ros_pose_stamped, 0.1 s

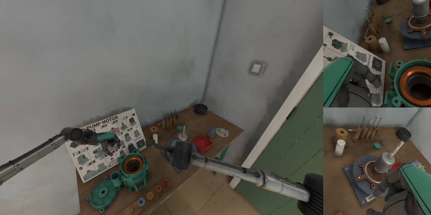R 413 -3 246, 4 14 -99, 98 -20 1, 12, tips 15 28 124, 15 65 125, 6 43 74, -10 40 66, -21 39 59. L 449 292 211, -9 -22 -97, -93 38 -1, 19, tips 15 -23 125, 15 -69 126, 6 -43 74, -9 -40 66, -21 -39 60. Base. Camera 92 10 733, 83 9 -56, 11 -99 0
right_pose: {position: {x: 0.4130, y: -0.0030, z: 0.2464}, orientation: {x: -0.772, y: -0.631, z: -0.060, w: 0.041}}
right_gripper: {position: 0.0118}
right_thumb: {thumb_x: 0.0152, thumb_y: 0.0276, thumb_z: 0.1243}
right_index: {index_x: 0.0153, index_y: 0.0653, index_z: 0.1252}
right_middle: {middle_x: 0.0062, middle_y: 0.0435, middle_z: 0.0740}
right_ring: {ring_x: -0.0097, ring_y: 0.0403, ring_z: 0.0662}
right_little: {little_x: -0.0209, little_y: 0.0386, little_z: 0.0591}
left_pose: {position: {x: 0.4489, y: 0.2921, z: 0.2110}, orientation: {x: 0.553, y: -0.825, z: 0.069, w: 0.098}}
left_gripper: {position: 0.0186}
left_thumb: {thumb_x: 0.0152, thumb_y: -0.0227, thumb_z: 0.1248}
left_index: {index_x: 0.0154, index_y: -0.0693, index_z: 0.1256}
left_middle: {middle_x: 0.0061, middle_y: -0.0434, middle_z: 0.0744}
left_ring: {ring_x: -0.0095, ring_y: -0.0405, ring_z: 0.0661}
left_little: {little_x: -0.0210, little_y: -0.0388, little_z: 0.0599}
base: {forward: 0.0000, left: 0.0000, turn_left: 0.000}

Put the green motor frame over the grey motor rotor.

right_pose: {position: {x: 0.4154, y: 0.0519, z: 0.2302}, orientation: {x: -0.793, y: -0.603, z: -0.075, w: 0.050}}
right_gripper: {position: 0.0129}
right_thumb: {thumb_x: 0.0146, thumb_y: 0.0269, thumb_z: 0.1248}
right_index: {index_x: 0.0148, index_y: 0.0667, index_z: 0.1257}
right_middle: {middle_x: 0.0061, middle_y: 0.0434, middle_z: 0.0738}
right_ring: {ring_x: -0.0098, ring_y: 0.0409, ring_z: 0.0660}
right_little: {little_x: -0.0207, little_y: 0.0386, little_z: 0.0591}
left_pose: {position: {x: 0.4442, y: 0.2847, z: 0.1980}, orientation: {x: 0.557, y: -0.822, z: 0.070, w: 0.098}}
left_gripper: {position: 0.0010}
left_thumb: {thumb_x: 0.0156, thumb_y: -0.0318, thumb_z: 0.1227}
left_index: {index_x: 0.0164, index_y: -0.0582, index_z: 0.1230}
left_middle: {middle_x: 0.0061, middle_y: -0.0434, middle_z: 0.0735}
left_ring: {ring_x: -0.0096, ring_y: -0.0402, ring_z: 0.0658}
left_little: {little_x: -0.0209, little_y: -0.0392, little_z: 0.0589}
base: {forward: 0.0000, left: 0.0003, turn_left: 0.000}
